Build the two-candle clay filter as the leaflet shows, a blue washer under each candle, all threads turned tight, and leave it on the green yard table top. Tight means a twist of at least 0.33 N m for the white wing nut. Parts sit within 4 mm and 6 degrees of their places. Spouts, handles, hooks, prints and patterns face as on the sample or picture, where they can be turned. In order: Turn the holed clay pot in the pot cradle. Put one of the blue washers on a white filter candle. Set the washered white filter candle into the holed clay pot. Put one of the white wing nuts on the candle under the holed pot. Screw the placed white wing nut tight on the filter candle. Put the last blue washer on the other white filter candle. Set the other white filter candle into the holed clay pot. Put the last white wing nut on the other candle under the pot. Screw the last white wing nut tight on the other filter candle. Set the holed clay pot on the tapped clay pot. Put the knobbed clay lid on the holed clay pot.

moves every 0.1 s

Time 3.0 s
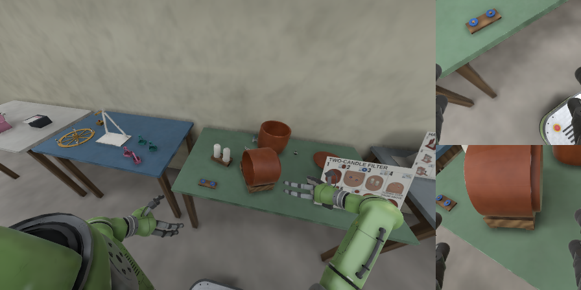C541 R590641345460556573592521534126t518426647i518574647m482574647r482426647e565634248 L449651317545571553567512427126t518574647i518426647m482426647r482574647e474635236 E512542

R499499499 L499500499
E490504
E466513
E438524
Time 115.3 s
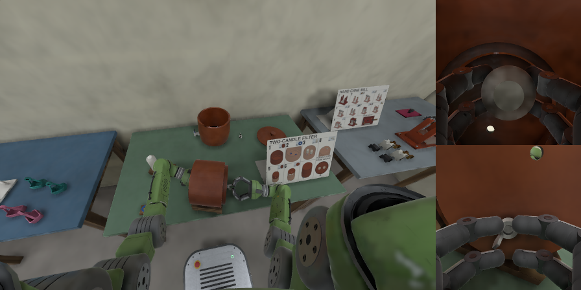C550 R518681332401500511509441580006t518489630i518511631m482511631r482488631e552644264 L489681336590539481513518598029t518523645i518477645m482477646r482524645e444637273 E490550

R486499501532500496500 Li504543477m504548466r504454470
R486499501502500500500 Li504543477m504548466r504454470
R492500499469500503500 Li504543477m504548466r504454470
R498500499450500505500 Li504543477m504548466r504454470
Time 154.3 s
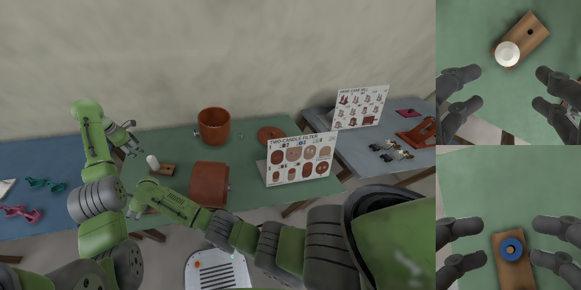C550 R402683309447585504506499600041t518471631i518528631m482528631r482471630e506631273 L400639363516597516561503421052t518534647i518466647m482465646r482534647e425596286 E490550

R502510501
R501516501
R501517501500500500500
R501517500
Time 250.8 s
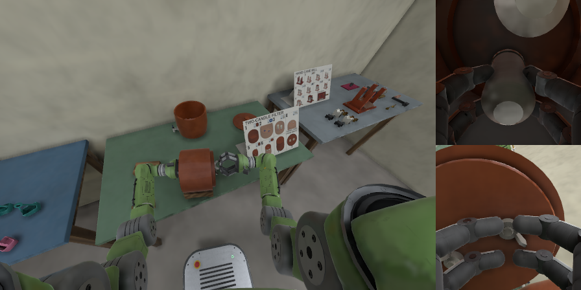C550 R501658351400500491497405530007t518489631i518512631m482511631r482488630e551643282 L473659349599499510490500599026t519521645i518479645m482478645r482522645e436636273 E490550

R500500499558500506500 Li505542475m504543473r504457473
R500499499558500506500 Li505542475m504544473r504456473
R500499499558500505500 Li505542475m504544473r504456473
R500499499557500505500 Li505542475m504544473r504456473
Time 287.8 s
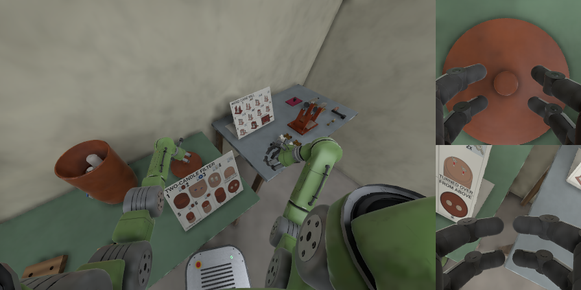C550 R561646354453577543546480587007t518489631i518512631m482511631r482489631e556636270 L445694389517591537592500460043t518530647i518470647m482470647r482529647e443618291 E490550

L499508500
L499515501500499500500
L498521500
L499523500
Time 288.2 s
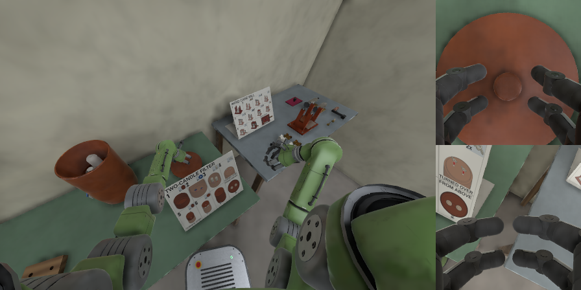C550 R561646354453577543546480587007t518489631i518512631m482511631r482489631e556636270 L445702390516591537592500461043t518530647i518470647m482470647r482529647e443618293 E490550

L499521499
L500516499
L500511499
L500506498
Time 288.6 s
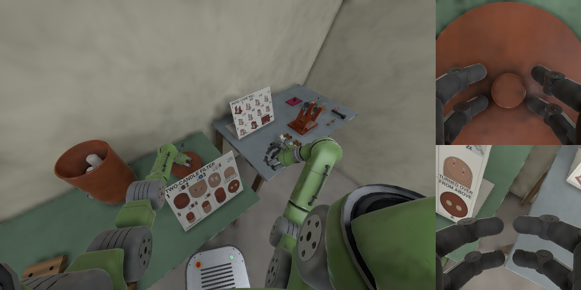C550 R561646354453577543546480587007t518489631i518512631m482511631r482489631e556636270 L445708390516591537592500461043t518530647i518470647m482471646r482530647e442618296 E490550

hold
hold
Lt500495500i500505500m500505500r500495500
hold
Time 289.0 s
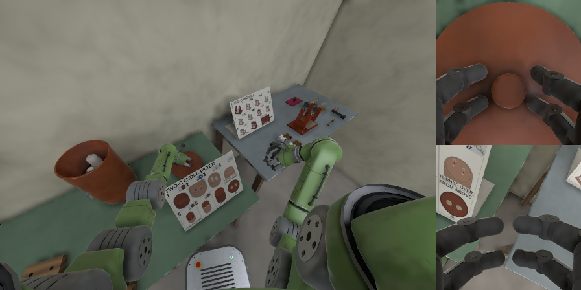C550 R561646354453577543546480587007t518489631i518512631m482511631r482489631e556636270 L445708390516591538592500461039t518527647i518472647m482472646r482528647e442618297 E490550

Lt500495500i500505500
Lt500495500i500505500m500505500r500495500
Lt500495500i500505500m500505500r500495500
Lt500495500i500505500r500495500
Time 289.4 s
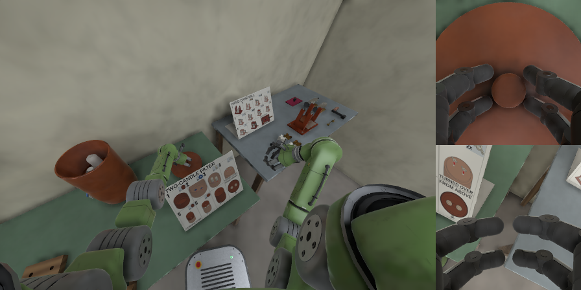C550 R561646354453577543546480587007t518489631i518512631m482511631r482489631e556636270 L445708390516591538592500461027t518521647i518478647m482476646r482525647e442618297 E490550

Lt500495500i500505500m500505500r500495500
Lt500495500i500505500m500505500r500495500
Lt500495500i500505500m500505500r500495500
Lt500495500i500505500m500505500r500494500
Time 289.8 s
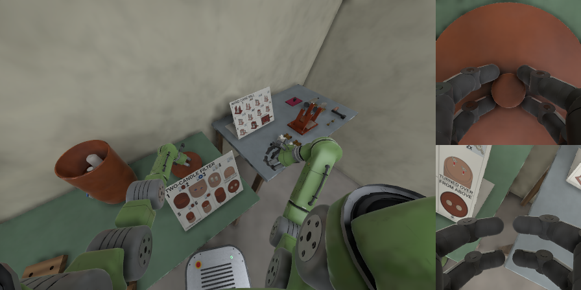C550 R561646354453577543546480587007t518489631i518512631m482511631r482489631e556636270 L445708390516591537592500461015t518515647i518484647m482480647r482522647e442618297 E490550

Lt500495500i500505500m500505500
Lt500499500i500505500m500505500r500494500
Li500505500m500505500r500494500
Li500500499m500505500r500494500
Li500500499m500501499r500493499
Lm500500499r500493499
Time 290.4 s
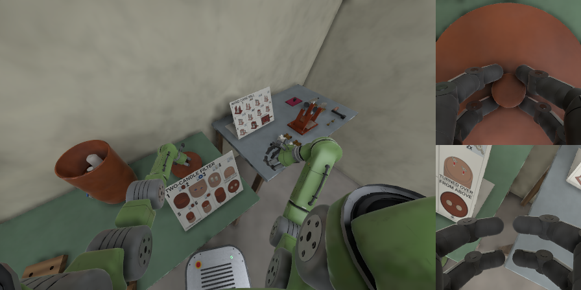C550 R561646354453577543546480587007t518489631i518512631m482511631r482489631e556636270 L445708390516591537592500461012t518514647i518486647m482483647r482518647e442618297 E490550

Lt500487494i500519492m500519492r500481492
Lt500474486i500537479m500537480r500464480
Lt500466477i500548463m500549465r500453465
Lt500469479i500544465m500546467r500455467
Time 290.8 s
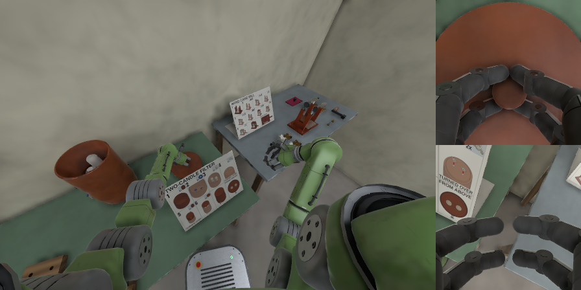C550 R561646354453577543546480587007t518489631i518512631m482511631r482489631e556636270 L445708390516591537592500461000t520507644i518493645m482489645r482512645e442618297 E490550

Lr500458469
Li500541467m500542469
Lt498474482
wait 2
L500497499
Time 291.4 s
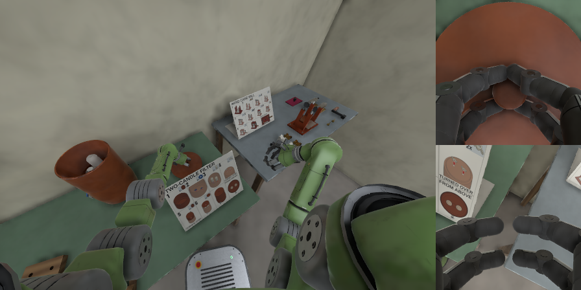C550 R561646354453577543546480587007t518489631i518512631m482511631r482489631e556636270 L445708390516592537592500460000t521505643i518493645m482489644r482512645e442618297 E490550

L500494499
L500489499t498477484i500539470m500539472r500460472
L499485499t498476484i500540469m500540471r500459471
L499483499t498475483i500541467m500542469r500457469
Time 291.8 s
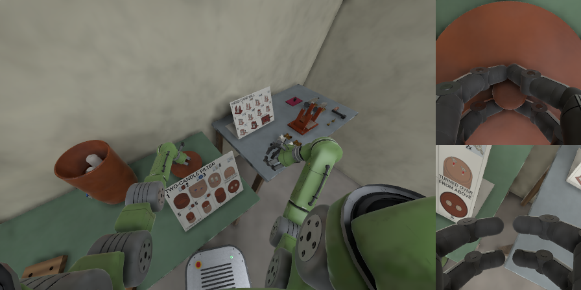C550 R561646354453577542546480587007t518489631i518512631m482511631r482489631e556636269 L445705389516591537592500461000t521505643i518493645m482489645r482512645e443618295 E490550

L500483499
L500486499
L500489499
hold
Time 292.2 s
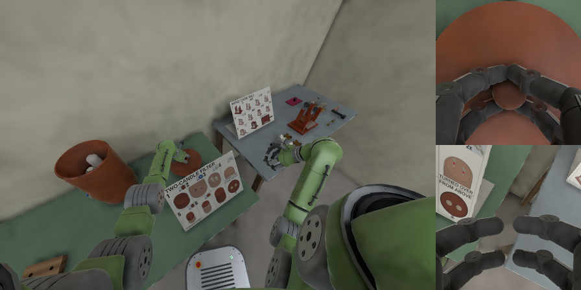C550 R561646354453577543546480587007t518489631i518512631m482511631r482489631e556636270 L445700390516591537592500461000t521505643i518493645m482489645r482512645e443618293 E490550

hold
hold
hold
L494488499500498500500
